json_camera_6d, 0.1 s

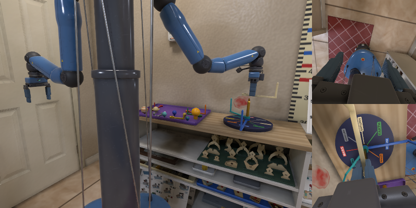R 550 -58 981, 0 98 22, -57 17 -80, 9. L -670 -30 986, -2 97 23, 52 -18 84, 94. Base. Camera 339, -1 -98 -21
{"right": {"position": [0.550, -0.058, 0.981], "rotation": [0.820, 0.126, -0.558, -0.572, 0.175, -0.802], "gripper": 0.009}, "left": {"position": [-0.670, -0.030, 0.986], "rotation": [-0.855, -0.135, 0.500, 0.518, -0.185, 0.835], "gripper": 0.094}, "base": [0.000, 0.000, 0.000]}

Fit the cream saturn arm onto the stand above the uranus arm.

{"right": {"position": [0.567, -0.055, 0.966], "rotation": [0.816, 0.117, -0.567, -0.578, 0.179, -0.796], "gripper": 0.000}, "left": {"position": [-0.670, -0.030, 0.986], "rotation": [-0.855, -0.135, 0.500, 0.518, -0.184, 0.836], "gripper": 0.094}, "base": [0.000, 0.000, 0.000]}
